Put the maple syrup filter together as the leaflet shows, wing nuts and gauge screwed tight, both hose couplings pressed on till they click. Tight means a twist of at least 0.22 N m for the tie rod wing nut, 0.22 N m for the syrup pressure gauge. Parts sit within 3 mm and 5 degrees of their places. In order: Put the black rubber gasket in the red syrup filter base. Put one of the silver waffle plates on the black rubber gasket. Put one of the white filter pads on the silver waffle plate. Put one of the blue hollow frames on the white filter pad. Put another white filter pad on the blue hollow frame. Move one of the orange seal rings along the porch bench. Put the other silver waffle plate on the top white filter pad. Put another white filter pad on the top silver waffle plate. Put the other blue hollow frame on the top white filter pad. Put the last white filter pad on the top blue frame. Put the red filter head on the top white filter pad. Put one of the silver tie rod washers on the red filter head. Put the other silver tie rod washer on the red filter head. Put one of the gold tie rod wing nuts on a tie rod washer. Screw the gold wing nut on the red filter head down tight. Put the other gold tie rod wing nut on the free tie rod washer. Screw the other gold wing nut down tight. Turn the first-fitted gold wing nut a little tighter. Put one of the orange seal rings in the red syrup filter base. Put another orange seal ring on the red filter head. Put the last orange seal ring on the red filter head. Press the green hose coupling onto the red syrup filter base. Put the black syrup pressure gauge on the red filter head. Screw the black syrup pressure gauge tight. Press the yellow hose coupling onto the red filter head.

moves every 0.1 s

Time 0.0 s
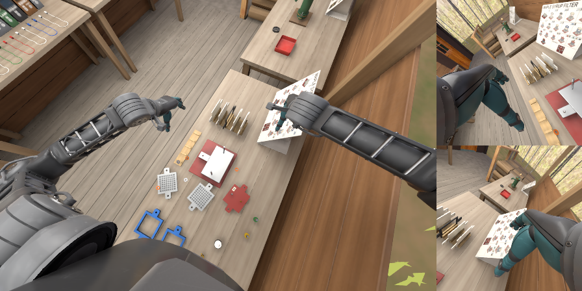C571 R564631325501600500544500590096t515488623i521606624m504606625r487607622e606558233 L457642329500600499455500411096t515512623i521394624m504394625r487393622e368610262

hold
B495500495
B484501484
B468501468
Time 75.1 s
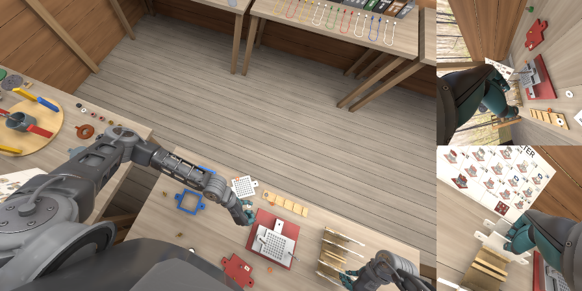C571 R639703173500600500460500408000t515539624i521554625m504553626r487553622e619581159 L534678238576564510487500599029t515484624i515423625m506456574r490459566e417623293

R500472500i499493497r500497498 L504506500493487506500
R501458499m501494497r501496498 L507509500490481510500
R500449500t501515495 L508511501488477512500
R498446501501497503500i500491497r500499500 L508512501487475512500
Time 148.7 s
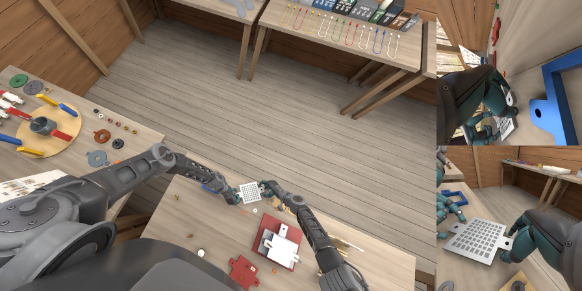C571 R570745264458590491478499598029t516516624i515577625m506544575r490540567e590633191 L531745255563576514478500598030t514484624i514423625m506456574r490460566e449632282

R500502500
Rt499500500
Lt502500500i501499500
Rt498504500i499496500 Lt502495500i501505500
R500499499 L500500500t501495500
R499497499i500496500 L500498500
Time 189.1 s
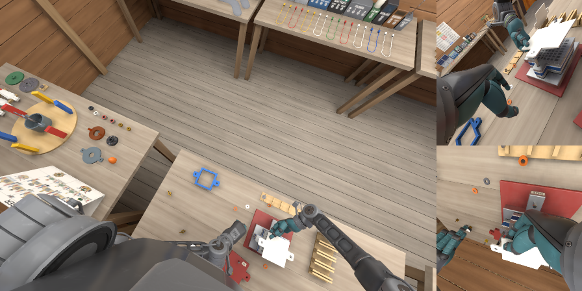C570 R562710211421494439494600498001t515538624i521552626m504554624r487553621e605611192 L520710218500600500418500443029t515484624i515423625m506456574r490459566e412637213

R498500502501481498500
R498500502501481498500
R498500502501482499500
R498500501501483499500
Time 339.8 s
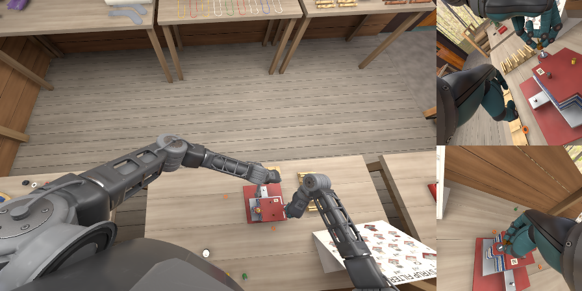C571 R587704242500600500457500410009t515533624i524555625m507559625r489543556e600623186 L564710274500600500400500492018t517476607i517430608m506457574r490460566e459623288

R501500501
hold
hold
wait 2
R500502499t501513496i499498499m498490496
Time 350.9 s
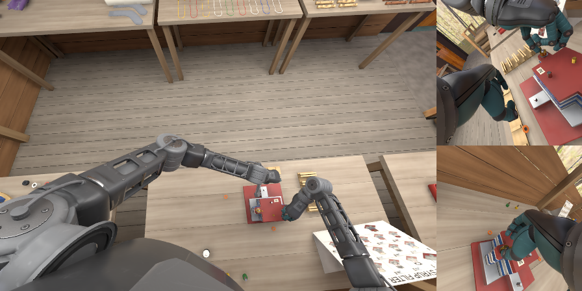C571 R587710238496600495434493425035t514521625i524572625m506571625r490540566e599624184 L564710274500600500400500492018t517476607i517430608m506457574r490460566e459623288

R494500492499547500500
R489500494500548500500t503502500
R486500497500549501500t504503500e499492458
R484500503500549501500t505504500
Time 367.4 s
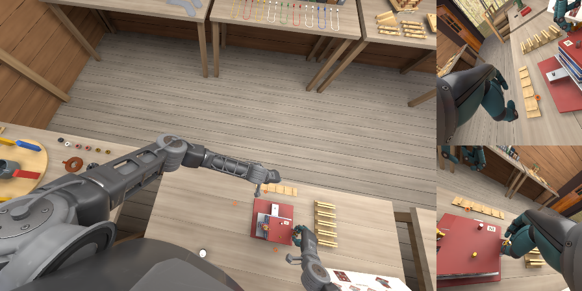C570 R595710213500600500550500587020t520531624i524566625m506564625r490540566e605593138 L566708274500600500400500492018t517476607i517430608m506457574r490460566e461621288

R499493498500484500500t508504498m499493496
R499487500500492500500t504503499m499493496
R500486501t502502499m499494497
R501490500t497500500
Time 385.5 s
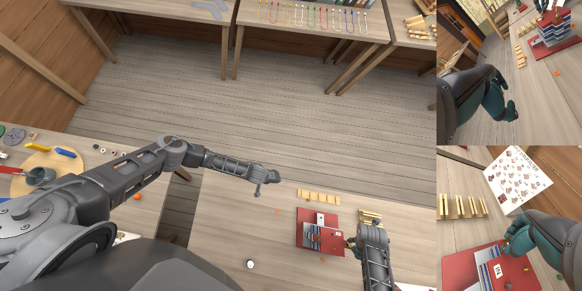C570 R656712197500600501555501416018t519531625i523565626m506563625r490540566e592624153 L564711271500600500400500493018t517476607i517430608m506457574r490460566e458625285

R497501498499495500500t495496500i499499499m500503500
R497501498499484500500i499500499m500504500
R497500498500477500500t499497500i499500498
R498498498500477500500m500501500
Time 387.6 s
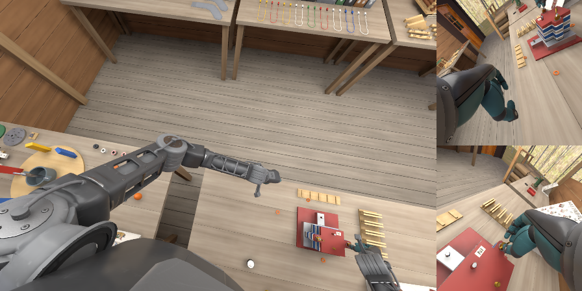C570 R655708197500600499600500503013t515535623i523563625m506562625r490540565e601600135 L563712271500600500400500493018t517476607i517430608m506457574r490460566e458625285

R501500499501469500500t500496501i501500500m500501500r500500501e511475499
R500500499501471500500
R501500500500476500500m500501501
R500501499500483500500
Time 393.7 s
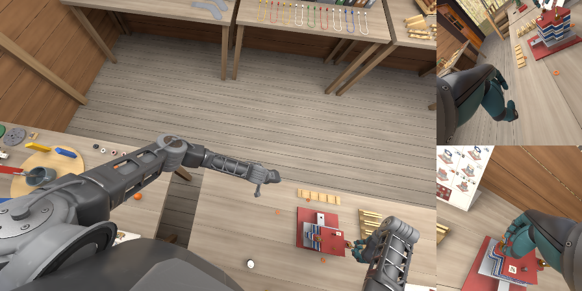C570 R656708196501600500473500404017t515531624i523564625m506564625r490540566e593629173 L563712271500600500400500493018t517476607i517430608m506457574r490460566e458625285

R499501501500471500500t500507498i500496499m500496499r500500499
R499501501500469500500t500501500i500500501m500499500r500500501
R499501500500468500500t500505499i500498499m500497499r500501499
R499501500500468500500t500498501i500501500m501500500r500500501e500491470
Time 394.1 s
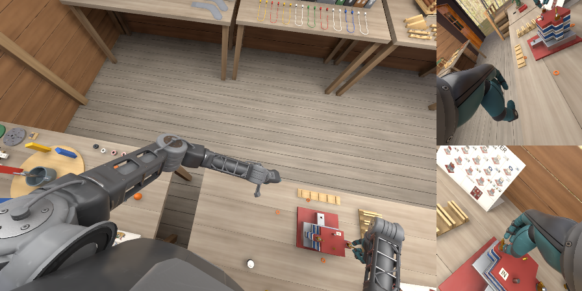C570 R656708196500600500519500402011t515535623i523562625m506562624r490540565e591629162 L563712271500600500400500493018t517476607i517430608m506457574r490460566e458625285

R499500500500468499500t500496501m500501501
R500500501500469499500i500501501
R499501501500469500500
R499501501500469500500
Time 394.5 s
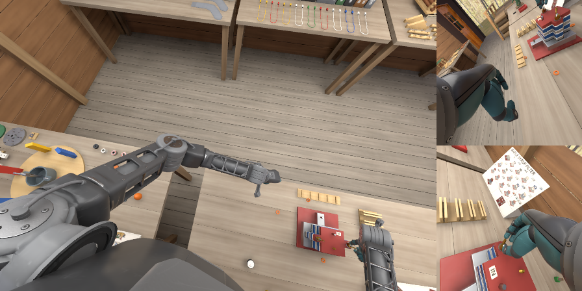C570 R656708197501600499561499420017t515531624i523563626m506563626r490540566e592624150 L563712271500600500400500493018t517476607i517430608m506457574r490460566e458625285

R499500500501470500500e506479474
R500500500501475500500
R500500500500483500500
R500500500500490500500
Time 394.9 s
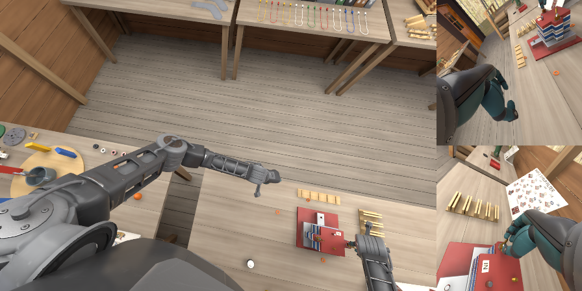C570 R656708197501600500582499442017t515531624i523563626m506563626r490540566e594617142 L563711271500600500400500493018t517476607i517430608m506457574r490460566e458625285

hold
hold
R500500500500500500500
hold
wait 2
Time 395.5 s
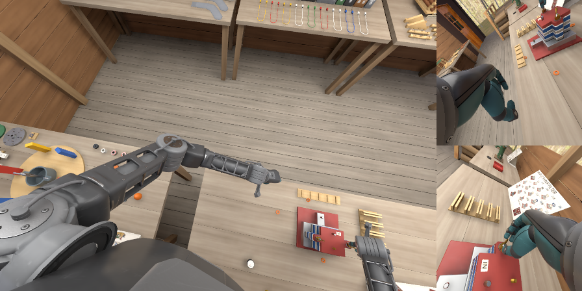C570 R656708197501600500584499446017t515531624i523563626m506563626r490540566e594616141 L563711271500600500400500493018t517476607i517430608m506457574r490460566e458625285

R499501500500491500500
R499501500500482500500
R500501500500474500500
R500500500501468500500e511472486
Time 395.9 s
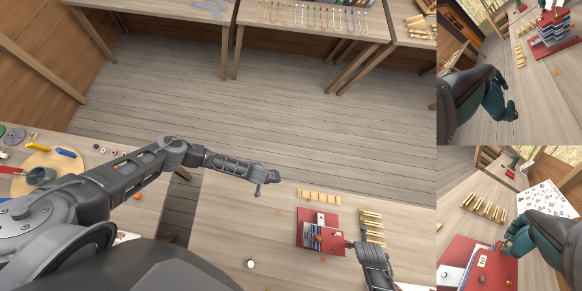C570 R655709197500600500594499466017t515531624i523563626m506563626r490540566e595611138 L563711271500600500400500493018t517476607i517430608m506457574r490460566e458625285

R500501500501465500500
R499501500500465500500
R499501501500465499500e512472495
R499501500501467500500
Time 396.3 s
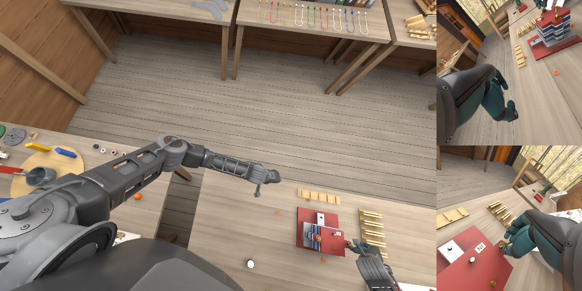C570 R655709197501600500599499517017t515531624i523563626m506563625r490540566e600599134 L563711271500600500400500493018t517476607i517430608m506457574r490460566e458625285

R500503499501474500500
R500504500500482500500
R499507500500491500500
R501509501500499500500
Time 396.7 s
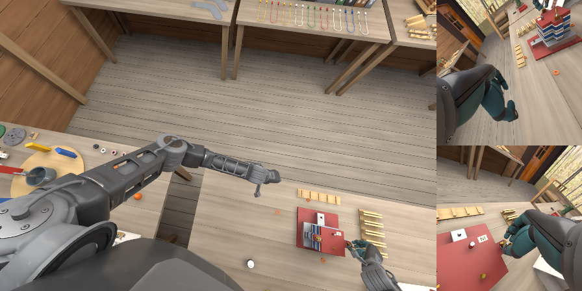C570 R655711197501600500590499544017t515531624i523563626m506563626r490540566e602595134 L563711271500600500400500493018t517476607i517430608m506457574r490460566e458625285

R500508501500513500500
R501503501501525500500
R500500500501531501500e491519502
R501500500500532501500
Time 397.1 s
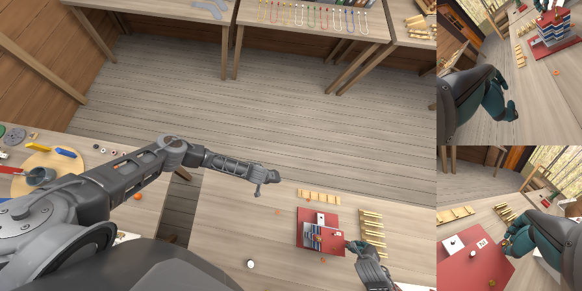C570 R655713197500600501599499516018t515531624i523563626m506564626r490540566e599603134 L563712271500600500400500493018t517476607i517430608m506457574r490460566e458625285

R501500500499532500500m500499499
R500501499499532500500m500498499
R501501499499532500500t503502500
R501500500500532500500t504503500m500494498e492524518
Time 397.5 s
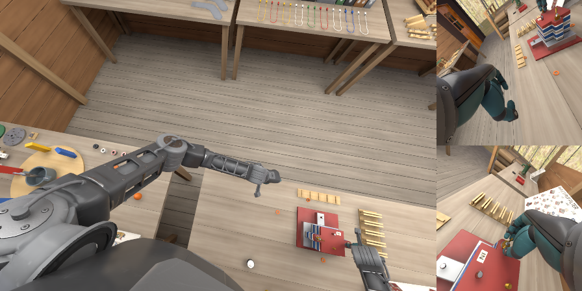C570 R656713196500600500595500470022t512528625i523563626m506567627r490540566e594614139 L563711271500600500400500493018t517476607i517430608m506457574r490460566e458625285

R501499502500532500500t504504500m500494498
R502499503500531500500m500494498
R503499503500532500500t507505500
R504499502500532500500t511504500m500501501
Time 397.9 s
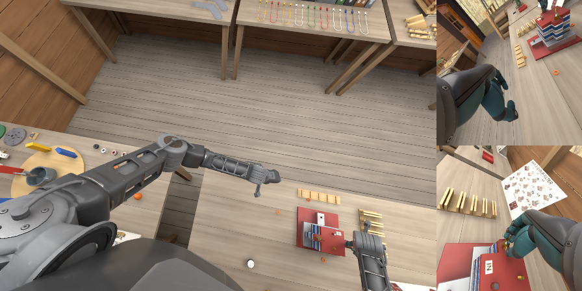C570 R656713196500600500572500431017t506530624i524563626m507561624r490540566e591623147 L563712271500600500400500493018t517476607i517430608m506457574r490460566e458625285

R504499502500532499500t512504500m500502501
R504499501500533499500t514504500
R505499502500533499500t518503500i498496499m500501500e502511532
R507499504500533499500t519503501e505507533
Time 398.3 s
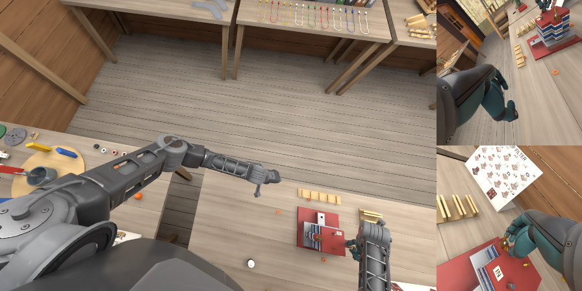C570 R655713195499600500539500408016t503532623i524565626m507562625r490540566e589629159 L563712271500600500400500493018t517476607i517430608m506457574r490460566e458625285

R509498503500533499500t521501501e505505535
R510498503500533498500t524500502e506503536
R512498502500533498500t526498502i501501500e508499535
R513497501500533498500t527496502e510495535
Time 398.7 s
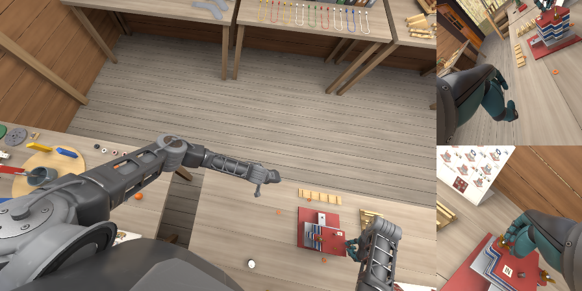C570 R654714196499600501488501401016t506531623i523562625m507563625r490540566e591631171 L563712271500600500400500493018t517476607i517430608m506457574r490460566e459625285

R513496498499533499500t527501500
R501500498500532500500t498499500
R498501499500532500500t489498501
R500499499499530500500
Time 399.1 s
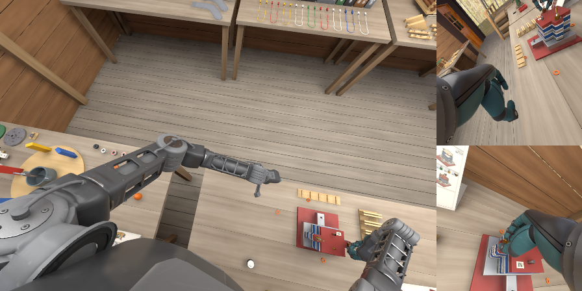C570 R656713195500600501444501417016t523531624i524563625m507563625r490540566e596627183 L563712271500600500400500493018t517476607i517430608m506457574r490460566e458625285

R500499500499519500500t492499500
hold
Rt498500500
hold
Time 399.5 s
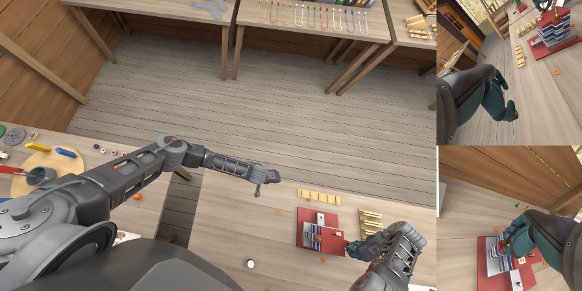C570 R656713195500600500431500428017t515531624i524563625m507563625r490540566e598625187 L563712271500600500400500493018t517476607i517430608m506457574r490460566e458625285

hold
hold
R501500500500488500500t500496500i500503500m500504500
R502500500500477500500
R500499500500476500500
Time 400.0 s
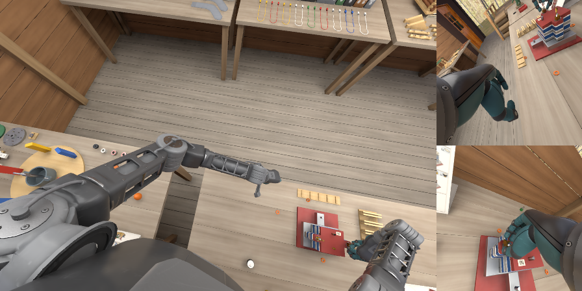C570 R657713195500600500439500421020t515529624i524565625m507565625r490540566e596627184 L563712271500600500400500493018t517476607i517430608m506457574r490460566e458625285

R500496500500480500500t500499500
R500490500500488500500
R500487500
R500489500
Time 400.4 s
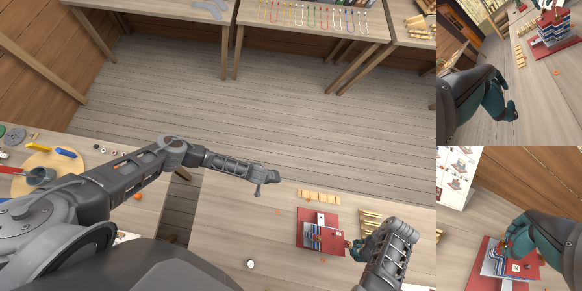C570 R657709196500600500460500408024t515527624i524566625m507567625r490540566e593630178 L563712271500600500400500493018t517476607i517430608m506457574r490460566e458625285

R500495500
hold
hold
hold
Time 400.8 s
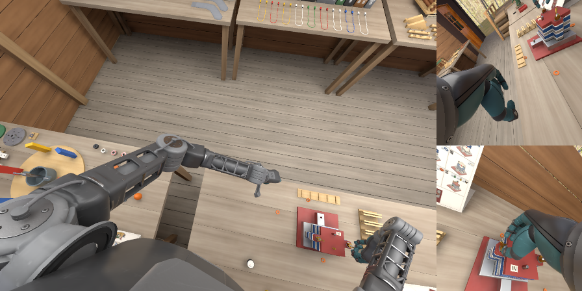C570 R657708195500600500460500409024t515527624i524566625m507567625r490540566e593630177 L563712271500600500400500493018t517476607i517430608m506457574r490460566e458625285

R500500500500492500500t500504500i500497500m500496500
R500500501500482499500t500504499m500498499r500500499
R499501500500475499500t500503500m500497500r500500499
R499501500500471500500t500504499i499498499m500498499e496499472
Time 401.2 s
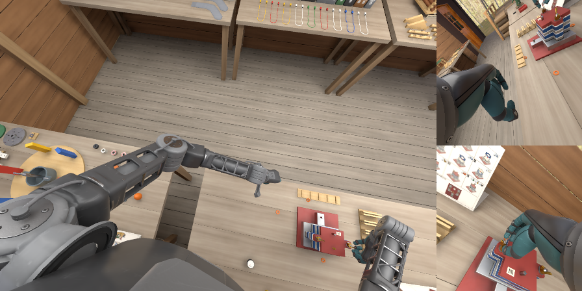C570 R656708196501600500486500401018t515531624i524563625m507564625r490540566e591631171 L563712271500600500400500493018t517476607i517430608m506457574r490460566e458625285

R499501501500469500500t500500501i500499500m500499501r500500501
R500500501500468500500t500503499i500497499m500498499r500501500
R499501501501468500500t500498500i500501500m500501500r500500501
R499501500501468500500t500499500i500501500m499500500
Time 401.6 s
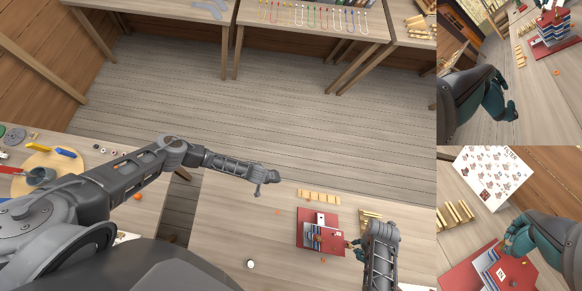C570 R656708196501600500527500404014t515533623i524561625m507562625r490541566e590629159 L563712271500600500400500493018t517476607i517430608m506457574r490460566e458625285

R499500500500469500500m500501501
R500500501500469500500e504484472
R500500501500469499500
R499501500500470499500
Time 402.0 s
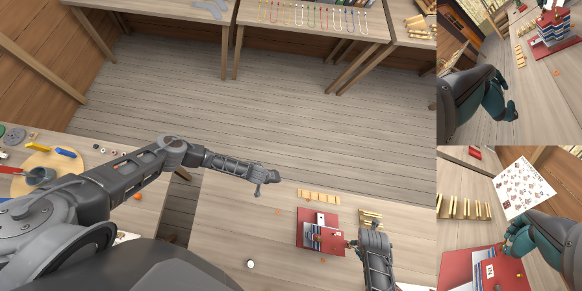C570 R656708197501600499571499430017t515531624i524563625m506563625r490540567e591623147 L563711271500600500400500493018t517476607i517430608m506457574r490460566e458625285

R499501501501476500500
R500500501501483500500
R501499501500490500500
R500500500500495500500
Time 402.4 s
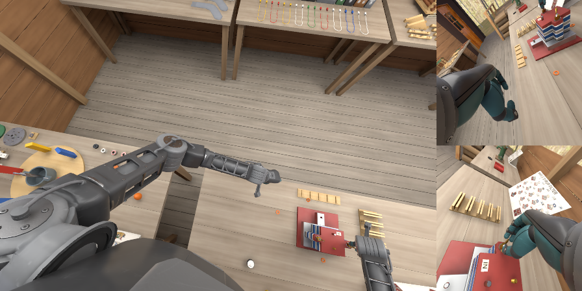C570 R656708197501600500585499447017t515531624i524563625m507563625r490540567e592618141 L563711271500600500400500493018t517476607i517430608m506457574r490460566e458625285

hold
hold
hold
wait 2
R500500500500493500500
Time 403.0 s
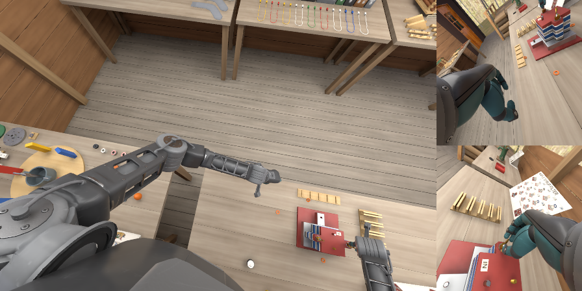C570 R656709197501600500585499448017t515531624i524563625m507563626r490540567e592617141 L563711271500600500400500493018t517476607i517430608m506457574r490460566e458625285

R500500500500484500500e506484490
R500501499500475500500
R500501500500470500500
R498501500500467500500
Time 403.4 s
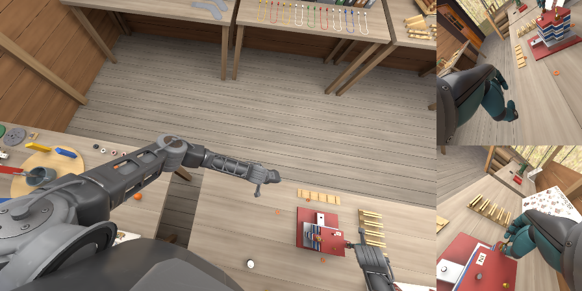C570 R656709197500600500598500478017t515531624i524563625m507563625r490540567e595610136 L563712271500600500400500493018t517476607i517430608m506457574r490460566e458625285

R499500501501467500500e512471490
R500501500501468500500
R500501500500470500500
R499502500500477500500
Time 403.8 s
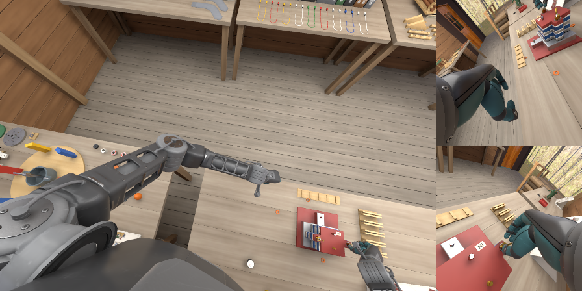C570 R655710197500600500597500525017t515531624i524563625m507563625r490540567e600599133 L563712271500600500400500493018t517476607i517430608m506457574r490460566e458625285

R499504500501485500500
R500508500501493500500
R500509500500500500500
R501506501500512500500e495512502
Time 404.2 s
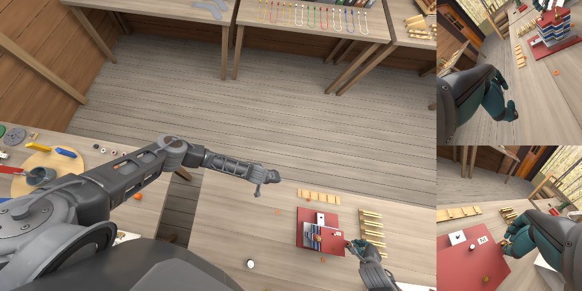C570 R655712197500600500593500538017t515531624i524563625m507563625r490540567e600599133 L563712271500600500400500493018t517476607i517430608m506457574r490460566e458625285

R501502500500525500500e492518503
R501501501500531500500
R501500501500532500500
R501500500500532500500
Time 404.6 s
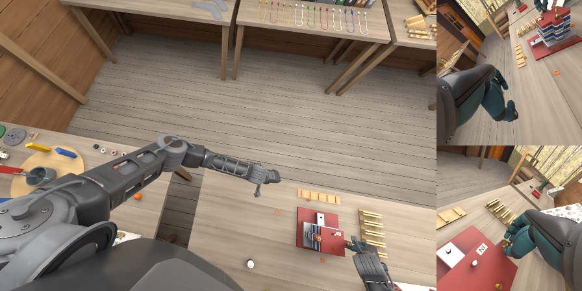C570 R656713197501600501600499498020t513529624i524563625m507565626r490540567e595608135 L563712271500600500400500493018t517476607i517430608m506457574r490460566e458625285

R500501500500532500500t502502500m499498499e490526514
R500501500499532501500t504503500
R501500501500532501500t505504500m499494497
R502500502500531500500t505506499m500495498r500500499
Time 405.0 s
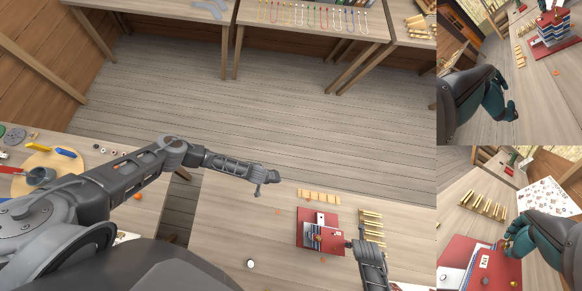C570 R656713197500600500591500458022t511528624i524563625m506567626r490540567e591619142 L563712271500600500400500493018t517476607i517430608m506457574r490460566e458625285

R503499503500531499500t506509498i500497499m500494498r500500497
R504499503500532499500t507510498
R504499502500532500500t509508499r500500497
R504499501500533500500r500500497e501514532
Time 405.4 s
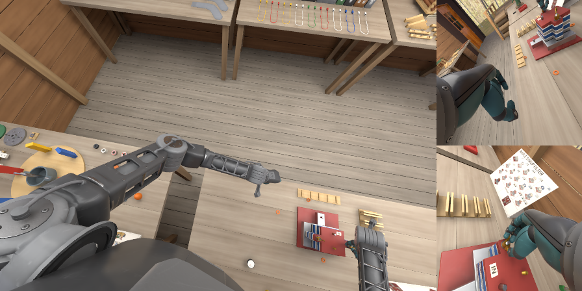C570 R656713197500600501559501419013t501533622i525562625m506560624r490540563e588627152 L563712271500600500400500493018t517476607i517430608m506457574r490460566e458625285

R504499500499533500500t514504501i498498500r500500497
R504499500499533499500t516502502r500500497
R503499499500534500500t519499504m500500501r500501498
R504499502500533499500r500501500
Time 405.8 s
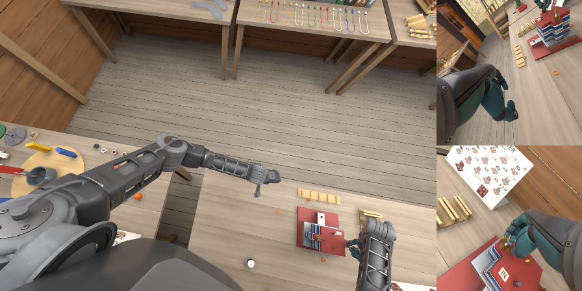C570 R655713196499600500516500401009t498538620i524563625m506560624r490540560e589631164 L563712271500600500400500493018t517476607i517430608m506457574r490460566e458625285

R506499503500533499500t517496504r500501501
R508499502500533498500t516490504i500502500m500502500r500499506
R509499502500533498500t518487505r500499506
R510499502500533498500t520483506m500502500
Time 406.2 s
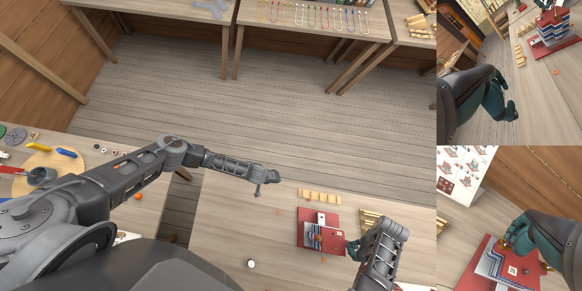C570 R654713195499600500476500403002t499544618i523562625m506561625r490540563e591631177 L563712271500600500400500493018t517476607i517430608m506457574r490460566e458625285

R509499502500533499500t522479507
R509499502500532498500t524474508
R510499502500530498500t525471509
R508501502500520498500t520469508
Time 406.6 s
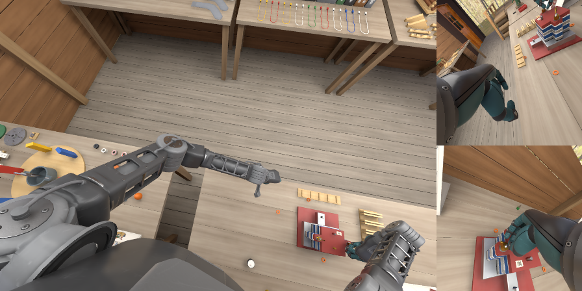C570 R654713195499600500435499424000t509548617i523563625m506563625r490540566e597626187 L563712271500600500400500493018t517476607i517430608m506457574r490460566e458625285

Rt519465508
R510500501500502497500t520461508
Rt519457508
Rt519454508
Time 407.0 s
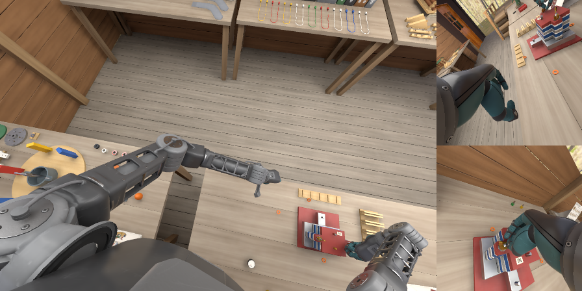C570 R654713196498600500426499433000t513549617i523563625m506563625r490540566e598625188 L563712271500600500400500493018t517476607i517430608m506457574r490460566e459625285

R503498500500500500500t519452508
Rt519450507
Rt518453505
Rt517454504
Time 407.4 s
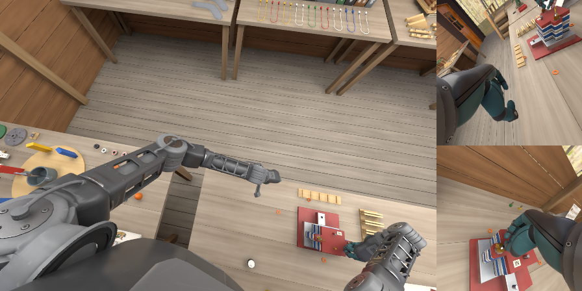C570 R652712195496600499426496433006t517542620i523563625m506563625r490540566e597626187 L563712271500600500400500493018t517476607i517430608m506457574r490460566e459625285

hold
Rt517451503i500502501m500503501
R515501502501493495500t516450502i500503500m500504500
R519502502502481495500t515450502i500503500
R520501502502476495500
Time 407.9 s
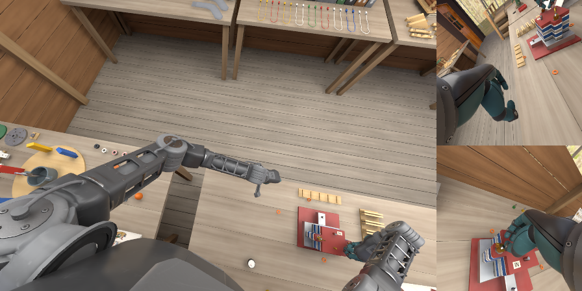C570 R652712195497600499435498424008t516542620i523565625m506566625r490540566e595628185 L563712271499600500400499493018t517476607i517430608m506457574r490460566e459625285

R519498503502477496500t517449503
R517493506501484497500t517449503
R516487507501492497500
R516486509t520451501
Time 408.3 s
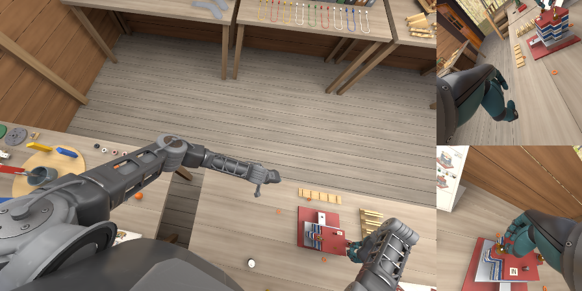C570 R653710194498600499453498412015t512536622i523566625m506567625r490540566e592631179 L563712271500600500400499493018t517476607i517430608m506457574r490460566e459624285

R514491506t520455500
Rt499505500
Rt488528502
R500500500t487530501
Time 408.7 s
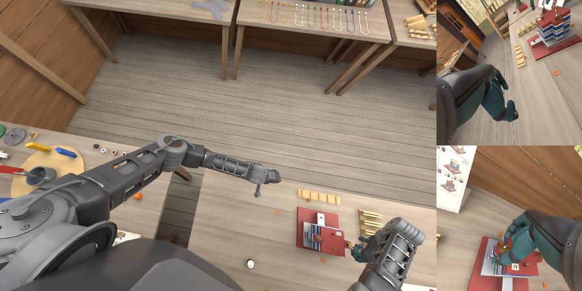C570 R657708196500600500454500411050t527502625i523566625m506567625r490540566e593630179 L563712271500600500400500493018t517476607i517430608m506457574r490460566e458625285

Rt492519499
Rt495508499
hold
Rm500499500
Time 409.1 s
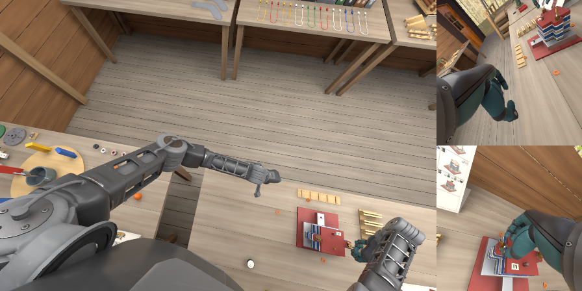C570 R657708196501600500454500411025t515526625i523566625m506567625r490540566e593630179 L563712271500600500400500493018t517476607i517430608m506457574r490460566e458625285

R500500500500495500500t500502499
R500500500500486500500t501507498i500497499m500497499r500500499
R499501499500477500500t500503499i500499500m500499500
R499501499500471500500t500507499i500497500m500498500r500500498
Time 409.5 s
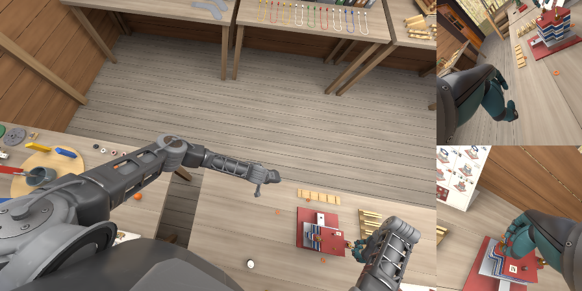C570 R657708196500600500471500404019t516531623i523565625m506565625r490540566e591631175 L563712271500600500400500493018t517476607i517430608m506457574r490460566e458625285

R499500499500469500500t501510498i499496499m500496499r500500497
R499500500500468499500t501511497i499494498m500495498r500500497e495498468
R499500500500468499500t500497501i501500500m500499500r500500502
R499501500500468500500t499498500i500499500m500499500r500500501
